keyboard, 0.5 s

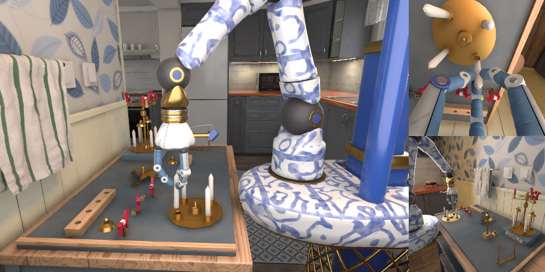R -71 252 547, -2 100 0, -42 -1 -91, 7, tips 0 -10 146, 12 7 146, -9 5 146. Camera 1191, 0 25 97, 100 1 0

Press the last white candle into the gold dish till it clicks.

> d2 f5 w2 l1 x7 middle 0 1 1
